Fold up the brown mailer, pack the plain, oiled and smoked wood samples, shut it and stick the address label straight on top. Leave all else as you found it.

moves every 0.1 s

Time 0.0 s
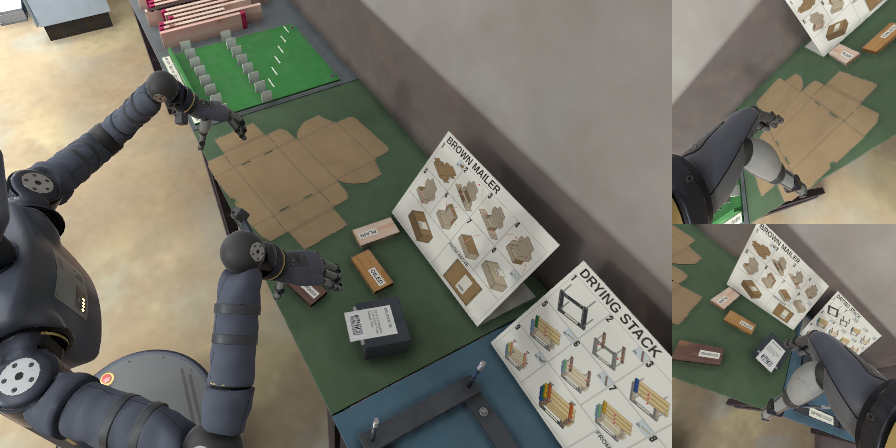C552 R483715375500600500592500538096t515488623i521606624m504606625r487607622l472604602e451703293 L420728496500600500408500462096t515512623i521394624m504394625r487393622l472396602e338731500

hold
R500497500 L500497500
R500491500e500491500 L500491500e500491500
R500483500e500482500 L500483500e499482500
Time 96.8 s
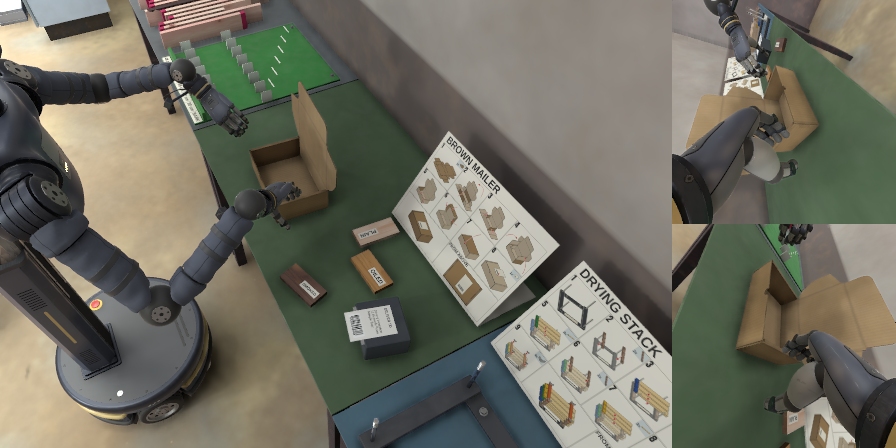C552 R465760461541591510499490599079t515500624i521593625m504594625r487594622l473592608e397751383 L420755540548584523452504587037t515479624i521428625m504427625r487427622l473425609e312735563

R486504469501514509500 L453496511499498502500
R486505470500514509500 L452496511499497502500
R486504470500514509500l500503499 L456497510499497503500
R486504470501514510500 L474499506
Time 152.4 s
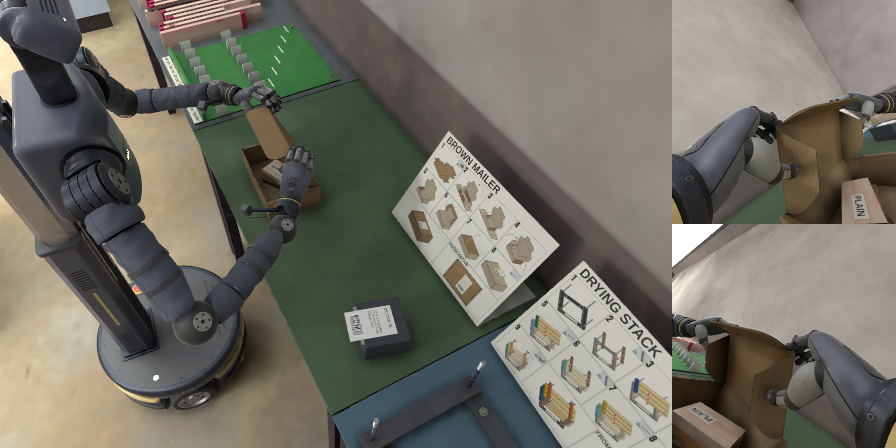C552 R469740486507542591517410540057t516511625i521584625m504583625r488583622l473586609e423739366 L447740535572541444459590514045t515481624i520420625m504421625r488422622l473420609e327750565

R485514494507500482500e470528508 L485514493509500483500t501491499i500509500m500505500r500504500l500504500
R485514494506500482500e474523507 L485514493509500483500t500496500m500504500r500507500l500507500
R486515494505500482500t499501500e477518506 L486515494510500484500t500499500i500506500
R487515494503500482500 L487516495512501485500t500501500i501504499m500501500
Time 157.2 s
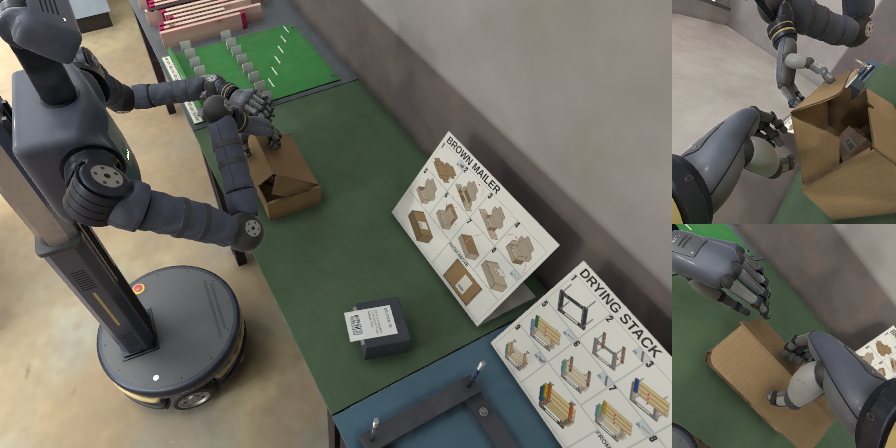C552 R443744507500600499578501563057t515511625i521584625m504583625r488583622l473586609e443735424 L445749540573558464468576557029t515470624i521417625m504436625r488435622l473433609e324748568

L527504504507499516500t500497500l500503500
L528505501507499516500t501492497i500506499m500503499r500496500l500496500
Ri500499500 L529506497507498515500t500499500i500503500m500501500r500500499l500501500
Rt500500499 L530507494507498515500t500501500i500510500r500501500
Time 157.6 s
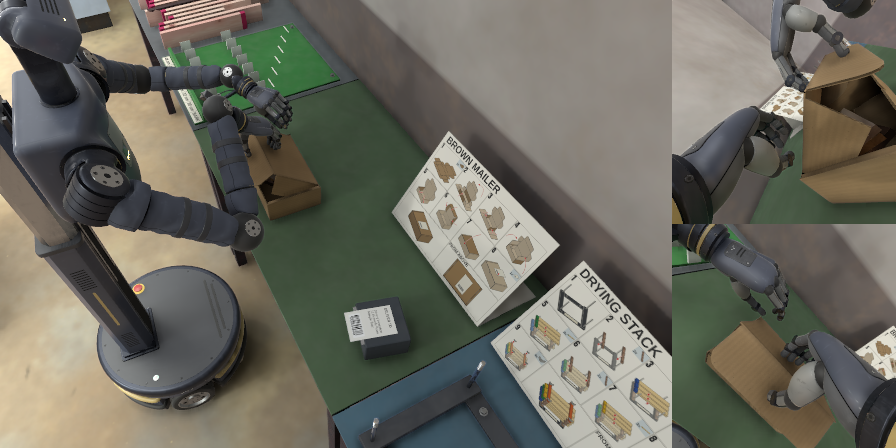C552 R443744507500600499578501563057t515511625i521583625m504583625r488583622l473586609e443735424 L457752540558577473450560563022t515467623i521421625m504438625r488436621l473434609e339738578

L530507492507498516500t500503502i500512501
L529508490507498517500t500501501i500512500r500501500
L528510487506498516500t500499500m500501500
R500501499 L527512484506498516500t502481493i500508497m500505498
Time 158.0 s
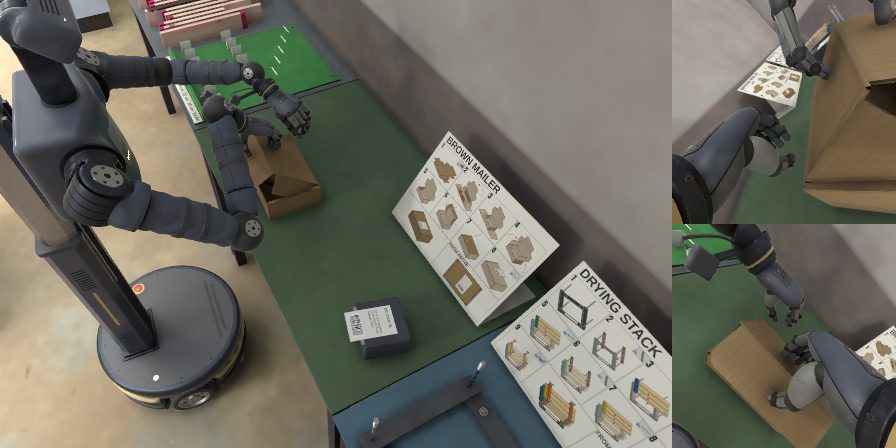C552 R443744507500600499578500563057t515510624i521583625m504583625r488583622l473586609e443735424 L469757536537591482436539566016t515467624i521434625m504439625r488437622l473436609e358731579

Rt500500501 L524515481506499516500t500500499i500504500m500499500
L522518480506500516500t500496499i500503500m500501500
L519522479506500516500t501492497i500506498m500502499
Rt500501500 L516522480506500515500t502484494i500509497m501505498
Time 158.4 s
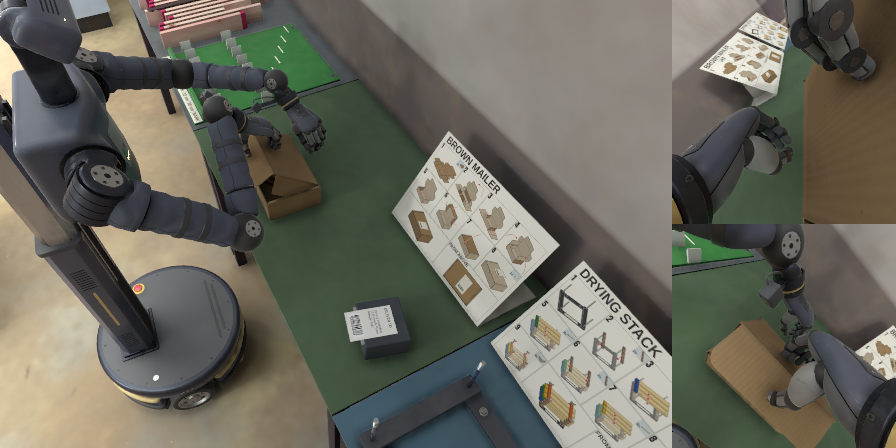C552 R443744507500600499578500563057t515510625i521583625m504583625r488583622l473586609e443735424 L477767527513599491429516568000t516456620i521442623m504442624r488437622l473436609e378727571

L509514488504501509500t499510503i500498501m500497501
Ri501498500
hold
Ri500498500 L499499500
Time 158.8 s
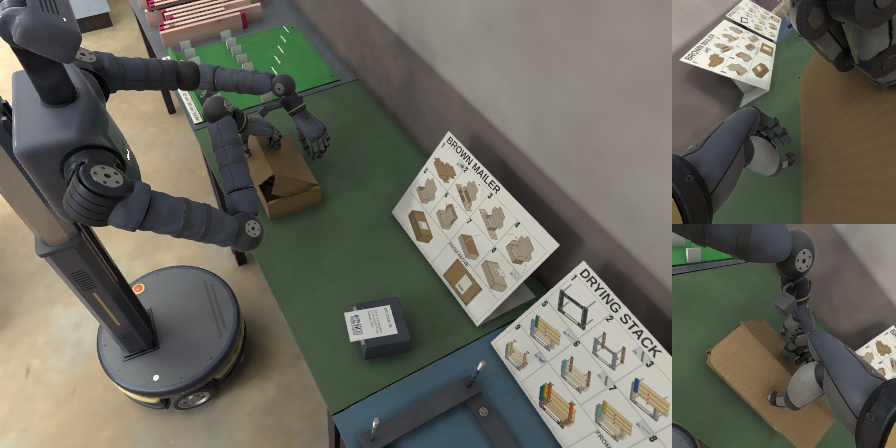C552 R443744507500600499578501563057t515511624i521583625m504583625r488583622l473586609e443735424 L479769526508599493429510569015t515468624i521438625m504438625r488437622l473436609e383726567

R500501500 L499500499
R501505500503500496500 L495502497
R501509501507500492500 L491503497
R503511502507499492500 L493502498
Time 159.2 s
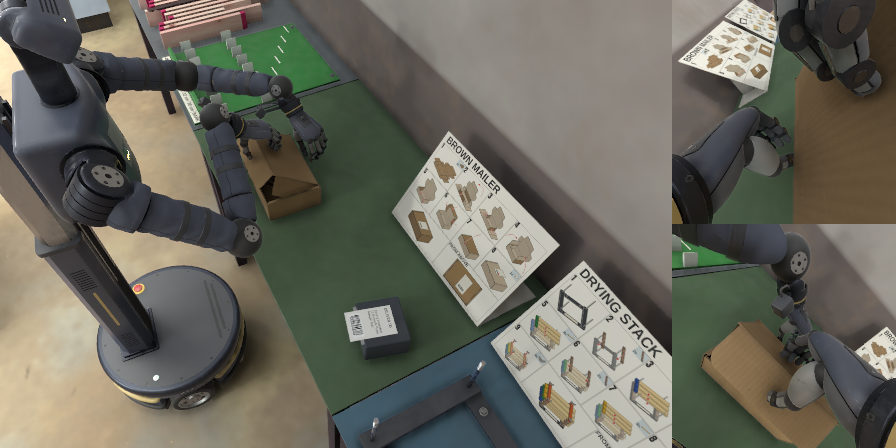C552 R443746507507600506578491562057t515510624i521582625m504583625r488583622l473586609e442737421 L476770525508599493429511569015t515469624i521438625m504438625r488437622l473436609e382727568

R507512502505499494500
R508513503503500496500t500502500
R508512503502500497500t500503500i500501500
R505508502501500498500
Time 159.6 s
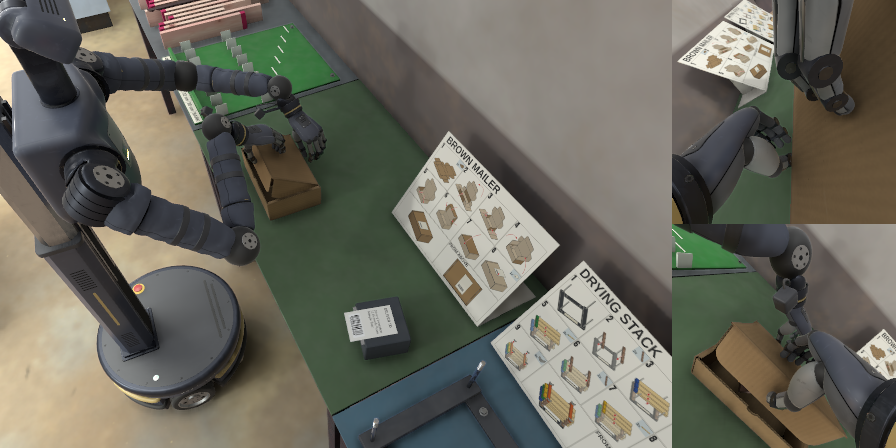C552 R446751508512599510577484562059t515508624i521582625m504583625r488583622l473586609e441739416 L476770525508599493429511569015t515469624i521438625m504438625r488437622l473436609e381727568

Rt500505500
hold
Rt500506500
Ri500501500
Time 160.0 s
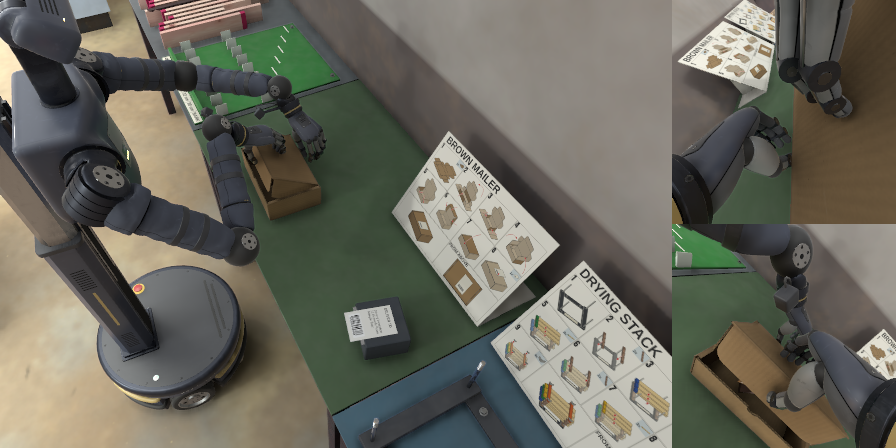C552 R446751508512599510577484562059t515509624i521583625m504583625r488583622l473586609e441740416 L476770525508599493429511569015t515469624i521438625m504438625r488437622l473436609e381727568

hold
Rt500506500
Rt500507500 L501501501
hold
L501500501
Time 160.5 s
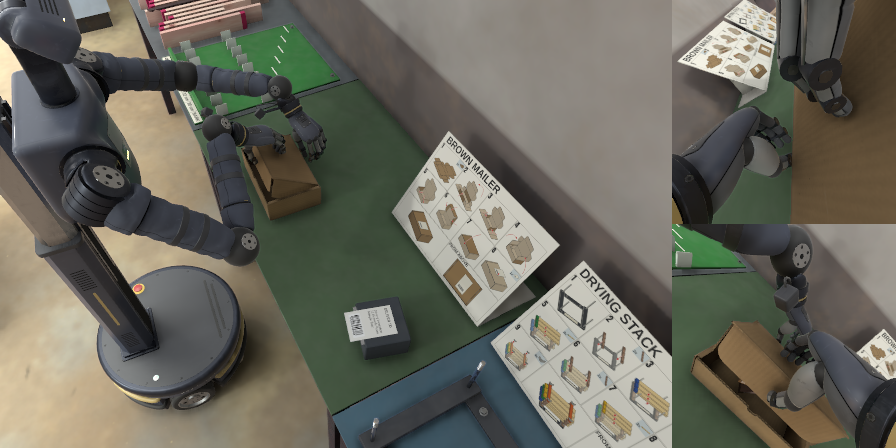C552 R446751508512599510577484562058t515510624i521583625m504583625r488583622l473586609e441740416 L476770525508599493429511569015t515469624i521438625m504438625r488437622l473436609e381727568

hold
hold
R499508498504500494500t500507500
R495514496508500489500i500499500e492510480
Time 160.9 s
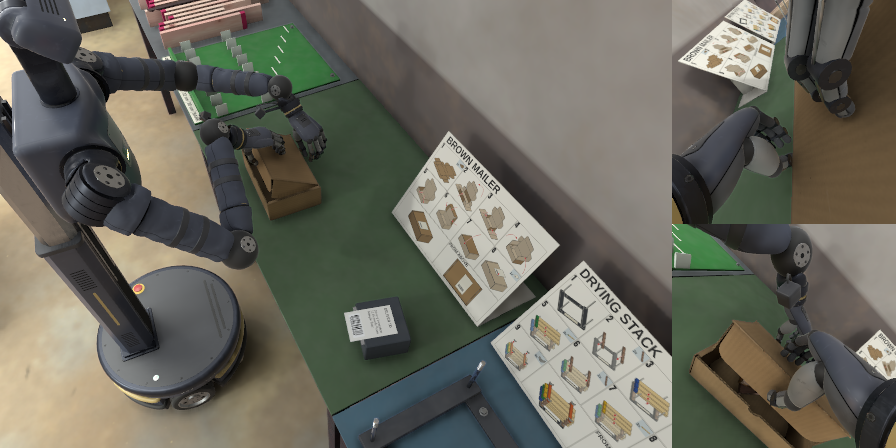C552 R446752508516598512576480562057t515511624i521584625m504583625r488583622l473586609e440741414 L476770525508599493429511569015t515469624i521438625m504438625r488437622l473436609e381727568

R492516495509500490500t500506501i500499501e490511479
R492516495506500493500i500498501e490510484
R492513497500500500500
R494510498495500506500i499500500m500499500r500498500l500497500
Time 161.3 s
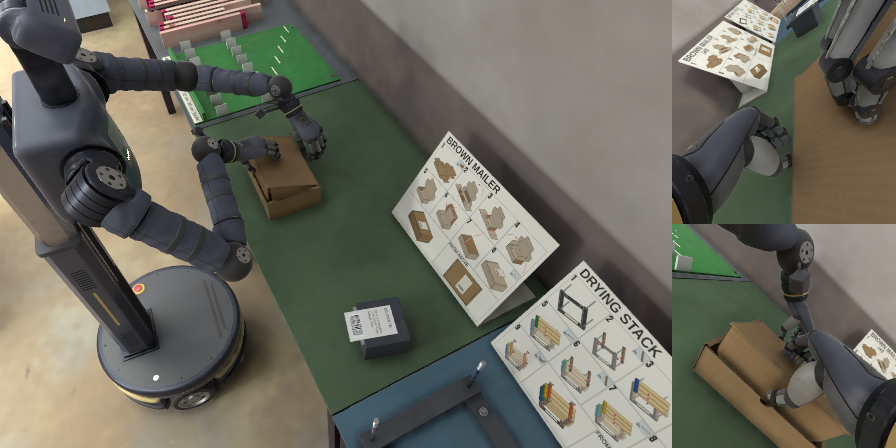C552 R443758506523595519574470560060t515512625i521587626m504587625r488583622l473585609e437745408 L476770525508599493429511569015t515469624i521438625m504438625r488437622l473436609e381727568

R495509499492500510500t500508499i500496500m500496500r500497500
R495509499491500511500t500507499
R495510499492500509500t500506499
R496511499495500506500t500506499i500496500m501494500r500499500l500499500
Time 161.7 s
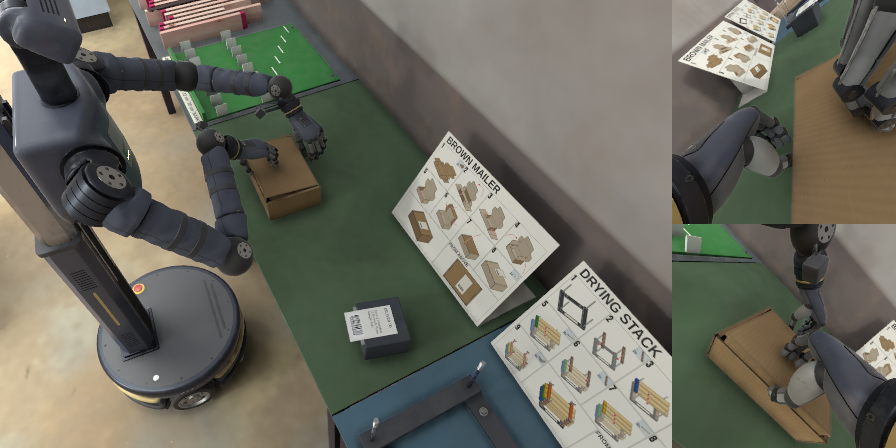C552 R440762506511599508577487562053t516517624i521585626m504586625r488580622l473583609e437744412 L476770525508599493429511569015t515469624i521438625m504438625r488437622l473436609e381727568

R497511499497499504500t500507499i500495499m501494499r500498500l500498500
R498510499499499502500t500508499i500494499m500493499r500497500l500497500
R499508499t499503500i500496500r500497500l500497500
Rt500502500i500496500m500494500r500496500l500497500
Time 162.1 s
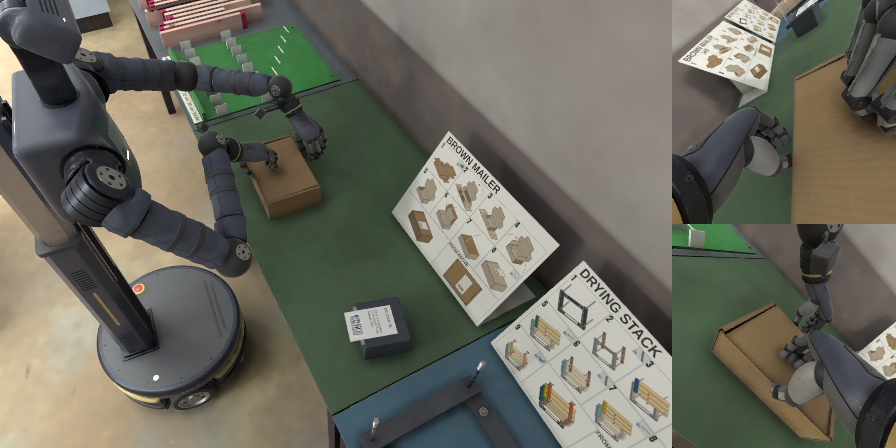C552 R440764505509599507577488563044t515522624i521581625m504580625r488577622l473579609e436745412 L476770525508599493429511569015t515469624i521438625m504438625r488437622l473436609e381727568

Rt500502500i500496500l500497500
Rm500496501r500497500l500497500
R500502499t501500500i500497500 L500498501
R501491496r500498500l500498500 L500489504
R505478493499500502500t501504500i500497500m500495500e510489499 L499479509t500495500i500503500m500504500r500504500l500504500
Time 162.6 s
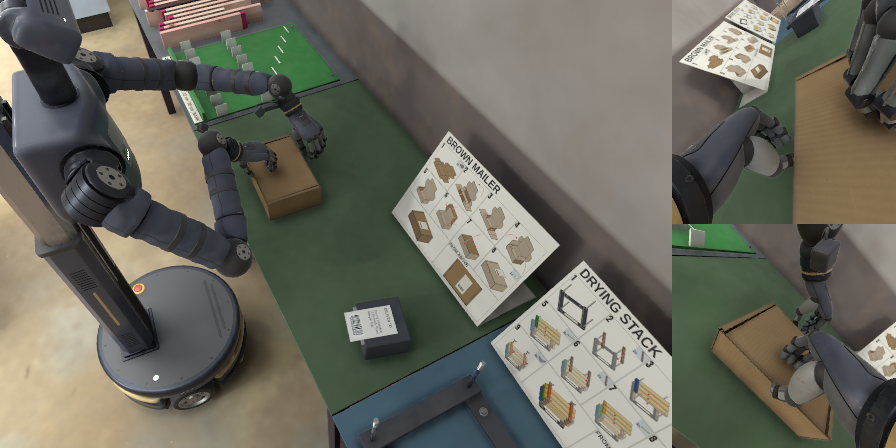C552 R440763504508599507577489563040t515522624i521578625m504577626r488574622l473576609e436745412 L476768526508599493429511569015t515469624i521438625m504438625r488437622l473436609e381726569

R513471487500496506500t500507499i500496500m500496499r500498500l500498500 L490477514499502500500t500494500i500504500m500505500r500505500
R520472481501492512500t500508498i500495499m500496499r500498500l500497500 L479480519498504500500t500494500i500504500m500505500r500505500l500505500
R526473475503491514500t499500500i500495500m500495500r500497500l500496500 L469485523499506500500t500495500i500504500m500505500r500505500l500505500e474493524
R532475471504492512500i500496500 L462488526499507500500t500495500i500504500m500505500r500505500l500505500
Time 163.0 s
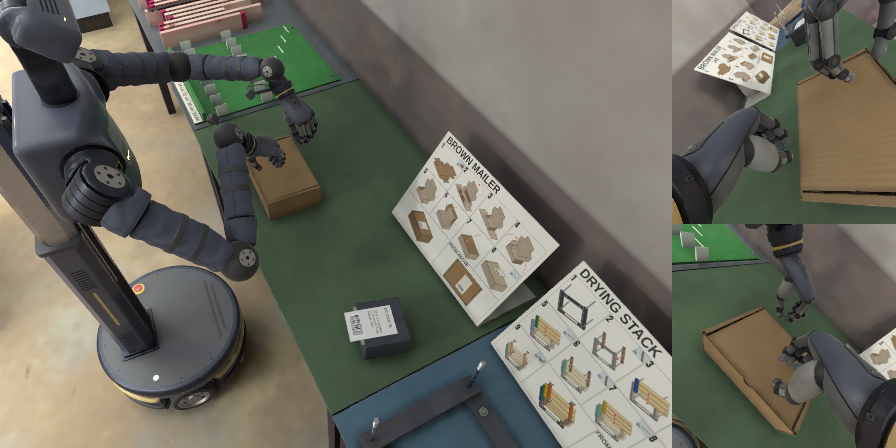C552 R446752498496600508573498568029t516529623i521573625m504572625r488571622l473573609e442737402 L470760532508599491431512572005t515463624i521442625m504443625r488442622l473441609e374723576

R534478467505494510500i500497501m500497501 L459489528499507500500t500495500i500505500m500505500r500505500l500505500
R533480465506495508500t501509498i500495499m500498499 L458490528499508500500i500505500m500504500r500504500l500504500
R532485462507497505500t503525492i500488497m500494498 L457491528499508499500t500499500i500502500m500501500
R532490460508500501500t500497501i500499500m500500501 L460493526499507499500t501487495i500506497m500503498
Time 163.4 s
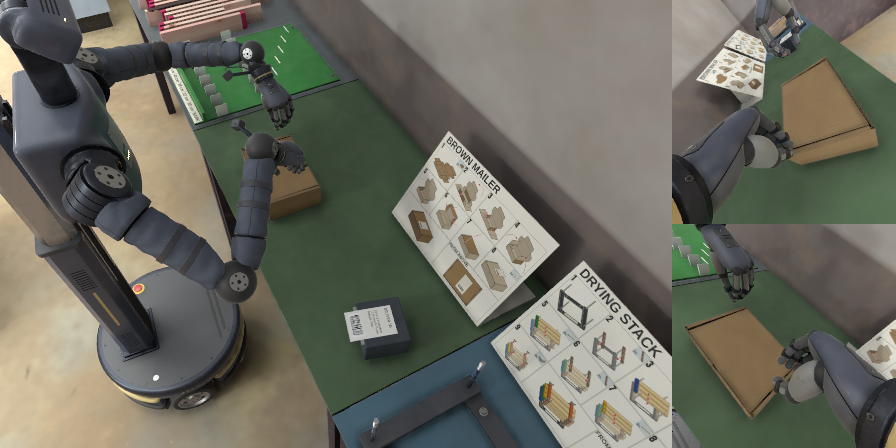C552 R462742482481597516566501575014t516537621i521565624m504567624r488570622l473571609e442731384 L449754546508599489441514580000t515459625i521447626m504449626r488449622l473447609e357720586

R530494459509502498500i500504501m500502501 L476496516t503472487i499514494m501507496
R519498473506502498500 L493499505t504470485i499515493m501508496
R507501490502501499500m500501500 L500501499t503481492i499511496m501505498
Lt501492497i498506498m500503499
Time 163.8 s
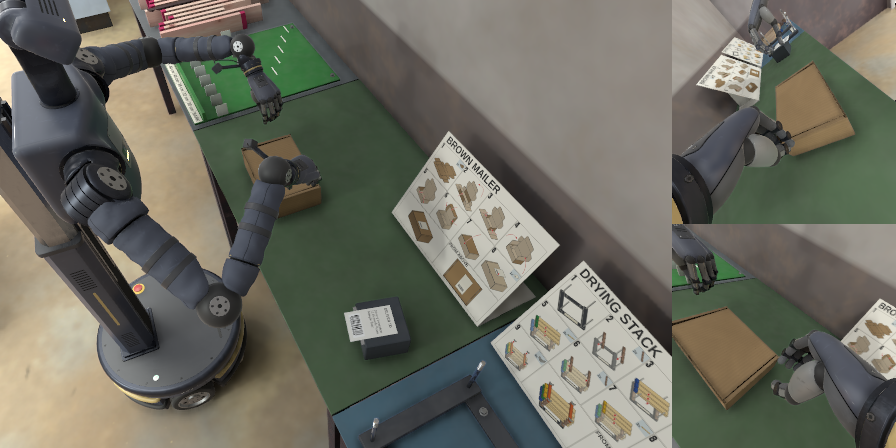C552 R471740470483595525568492573028t515526624i521568625m504569625r488570622l473571609e437729371 L443753549508599488444514582000t515451622i524447625m504449625r488449622l473447609e351719588

Lt500503501i497501500m500501500
Lt500502500
Li499502499m500501500
Li500502499
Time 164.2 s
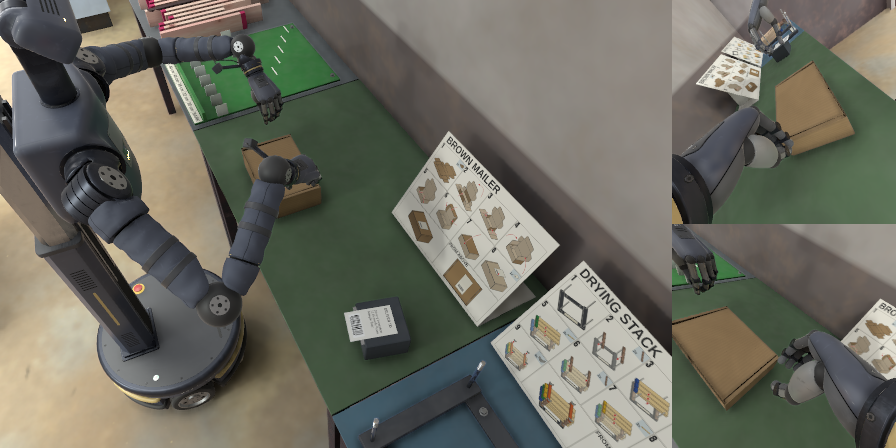C552 R471740471483595525568493573029t515525624i521569625m504569625r488570622l473571609e437729371 L443753550508599488444514582000t514455623i522446626m504450625r488449622l473447609e351719588

R502501495501500499500
R510506479506501496500 L499500500t500499499
R517512461511503493500 L498499499
R520513452512505491500
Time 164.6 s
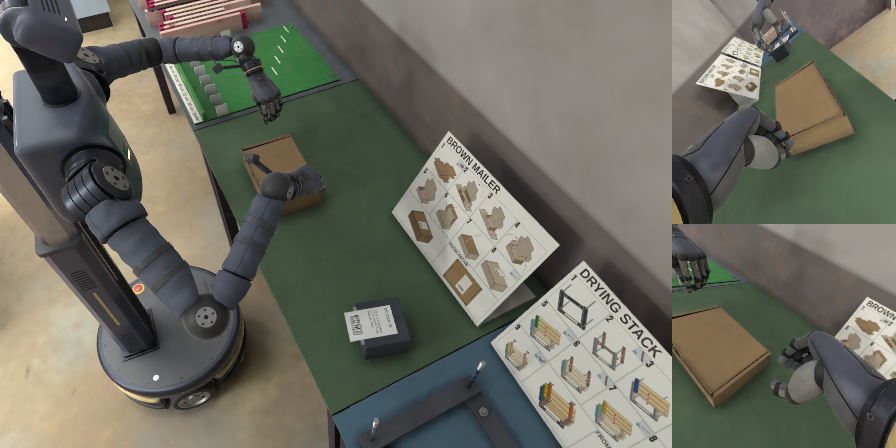C552 R476743462489594533569483571029t515525624i521569625m504569625r488570622l473571609e429727360 L443754550508599488444514582000t515455623i522446626m504450625r488449622l473447609e351719588

R519513451510507490500
R517513453509508490500 L500500500
R515512455508509490500
R513511459507510491500e477461472
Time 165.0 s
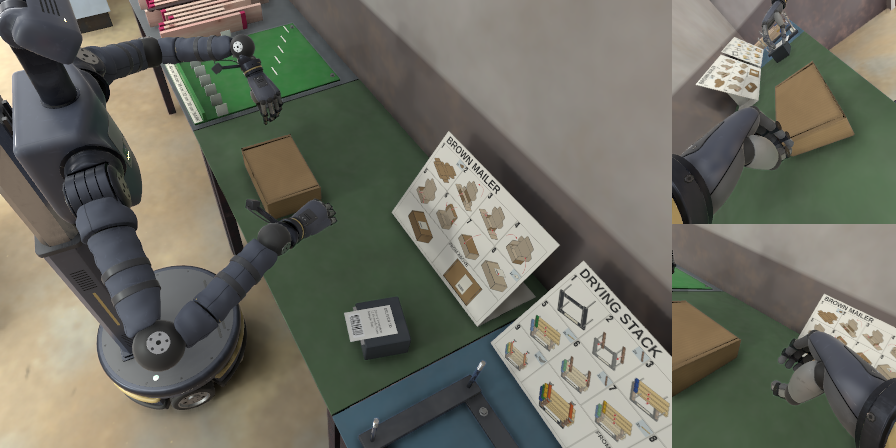C552 R484748441508588547572462558029t515525624i521569625m504569625r488570622l473571609e413716342 L443753549508599488444514582000t514455623i522446626m504450625r488449622l473447609e351719588

R510510464506509492500e487459480
R508508467505508493500e488470486
R506508469505508493500e481493491
R505508468505508492500
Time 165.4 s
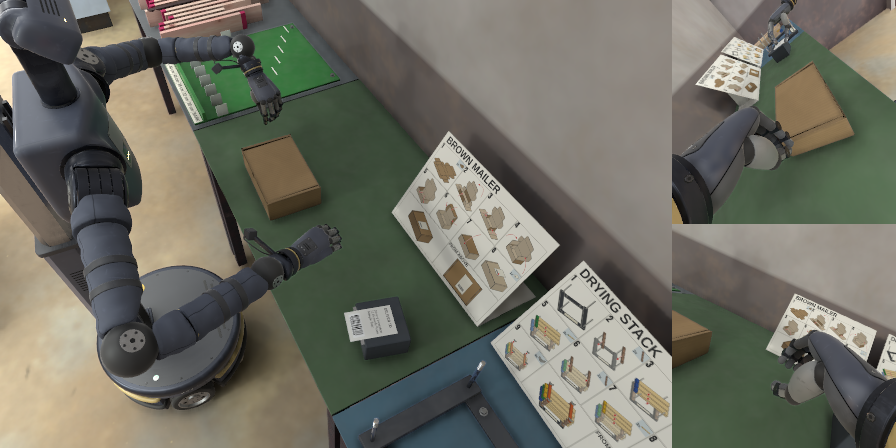C552 R489752427524582552573449545029t515525624i521569625m504569625r488570622l473571609e407704335 L443753549508599488444514582000t514455623i522446626m504450625r488449622l473447609e351719588

R505509463505509491500
R505511457505511490500
R504513453505512488500
R503513451505511487500
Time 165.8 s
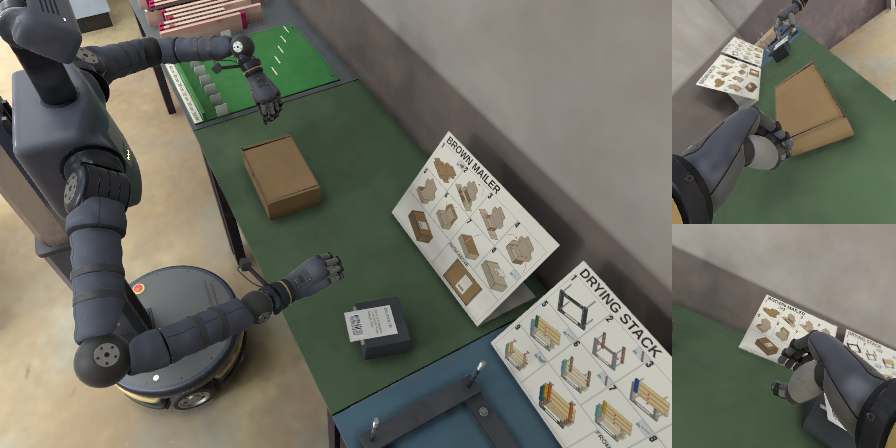C552 R492756408545572553570434529029t515525624i521569625m504569625r488570622l473571609e393710333 L443753549508599488444514582000t514455623i522446626m504450625r488449622l473447609e351719588

R503513451505510487500
R502515452505510487500
R500518452504510486500
R499518452503509485500
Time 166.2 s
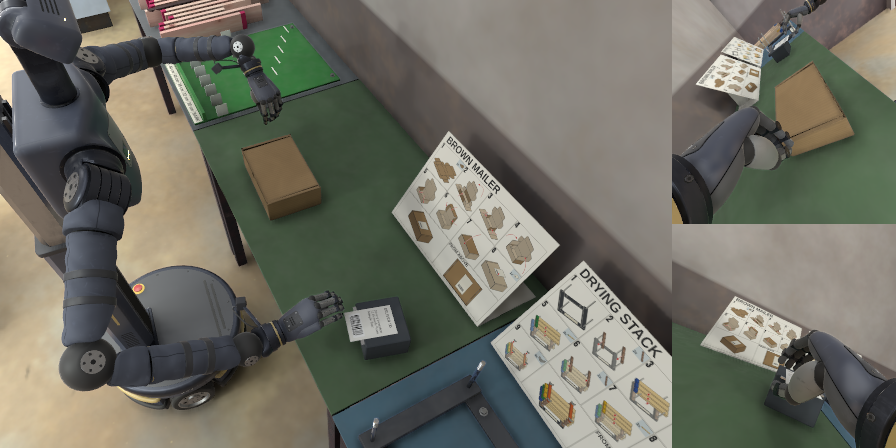C552 R494762386567556549558420513029t515525624i521569625m504569625r488570622l473571609e385716334 L443753549508599488444514582000t514455623i522446626m504450625r488449622l473447609e351719588

R499516461501507488500
R499509481500503494500
R500502496
hold
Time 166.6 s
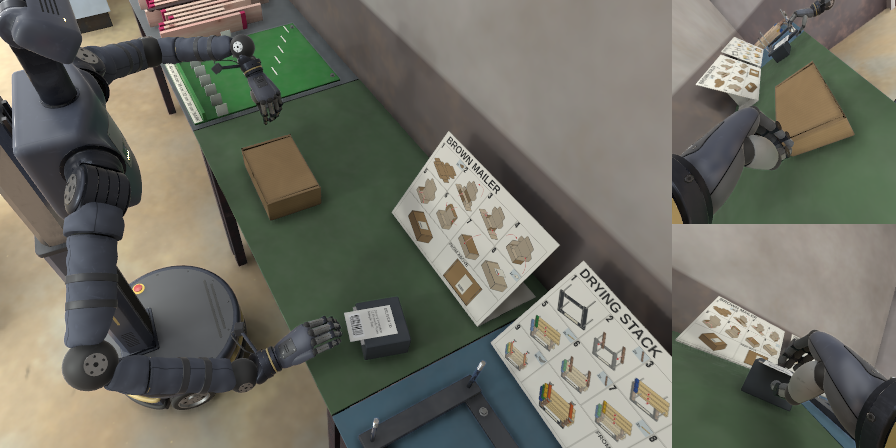C552 R494766375575547546549413509029t515525624i521569625m504569625r488570622l473571609e384721336 L443753549508599488444514582000t514455623i522446626m504450625r488449622l473447609e351719588

hold
hold
hold
hold
L499499500
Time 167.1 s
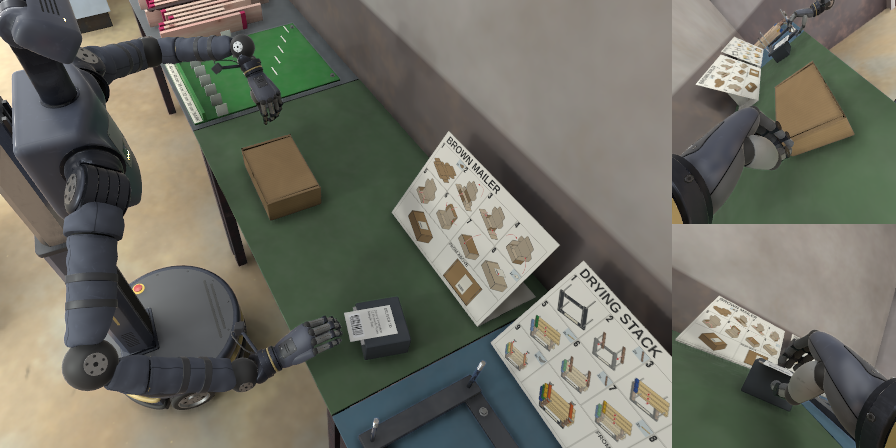C552 R494766375575548546549413509029t515525624i521569625m504569625r488570622l473571609e384721336 L443753549508599488444514582000t514455623i522446626m504450625r488449622l473447609e351719588

hold
hold
hold
R509501500t500501500i500501500r500497500l500498500
R518502501t500506499i500499500m500498500r500494500l500495500
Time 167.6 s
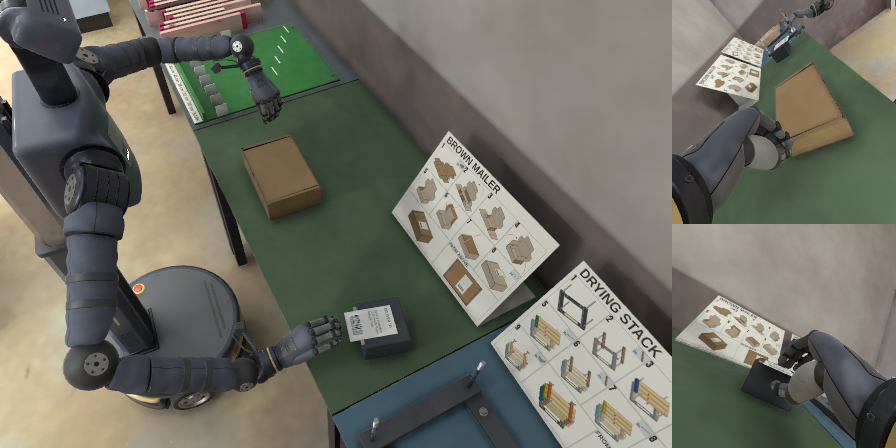C552 R494766375575548546549413509029t515525624i521569625m504569625r488570622l473571609e385721336 L442753549508599488444514582000t514455623i522446626m504450625r488449622l473447609e351719588

R521502502t500504500i500498500m500496500r500496500l500497500
R519502502t500504500i500496500m500495500r500494500l500496500
R516501502t500503500i500496500m500495500r500494500l500496500
R513500502t500503500i500496500m500495500r500494500 Lt500498500
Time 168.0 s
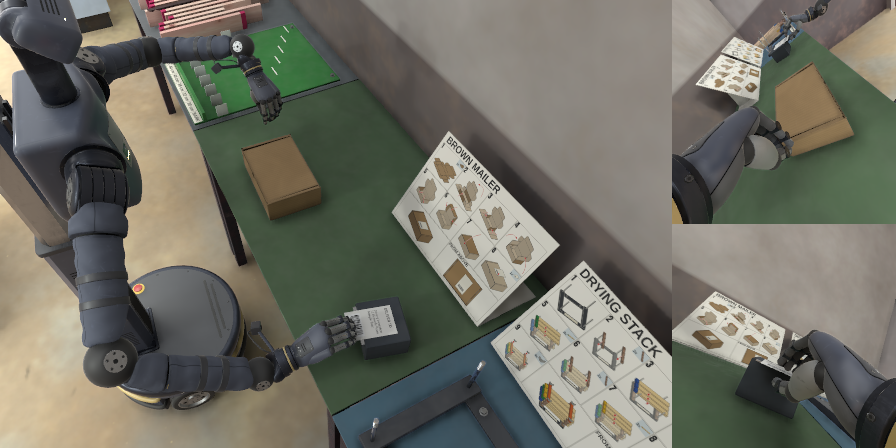C552 R504767376575548546549413509019t515530624i521565625m504564625r488561622l473565609e392724338 L442753549508599488444514582000t514455623i522446626m504450625r488449622l473447609e351719588

R509499502t500503500i500496500m500495500r500494500l500496500 L500500500
R505500501t500503500i500496500m500495500r500499500l500496500 Li499502499
R502501501t500504500i500496500m500495500l500496500
Rt500504500i500496500m500494500l500496500
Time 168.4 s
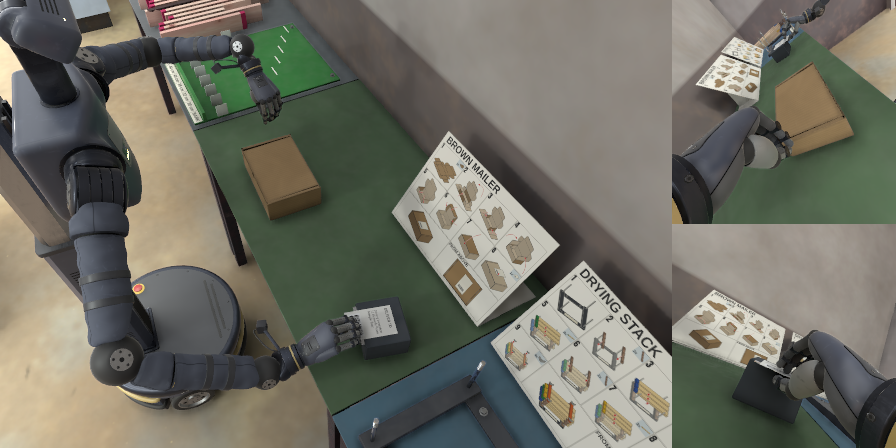C552 R507766377575547546549413509011t515534624i521561625m504558626r488558622l473561609e394725339 L442753549508599488444514582000t514455623i522446626m504450625r488449622l473447609e351719588

Rt500504500i500496500m500499499l500496500
Rt500504500i500496500m500500499l500496500
Rt500504500i500496500l500496500
Rt500504500i500495500l500497500
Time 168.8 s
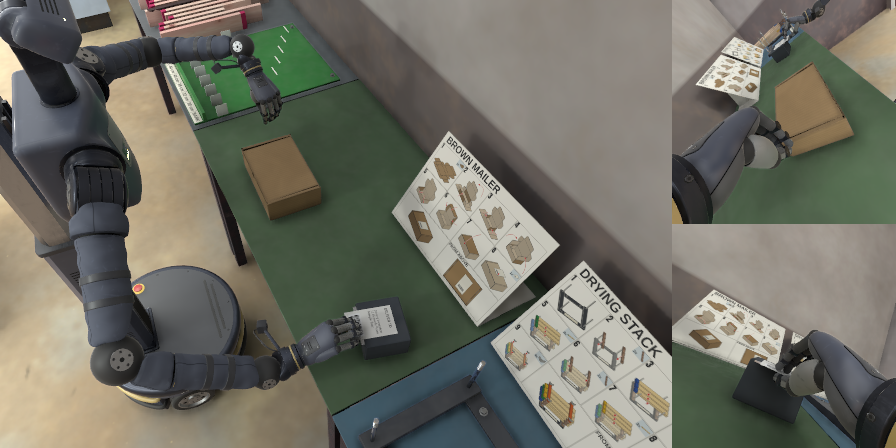C552 R507766377575547546549413509004t515538624i521556625m504559626r488559622l473555609e394725339 L442753549508599488444514582000t514455623i521446625m504450625r488449622l473447609e351719588

Rt500505500i500495500 Lt500499499
Rt500504498i500499499r500498499
Rt500508497i500497498m500497499
hold
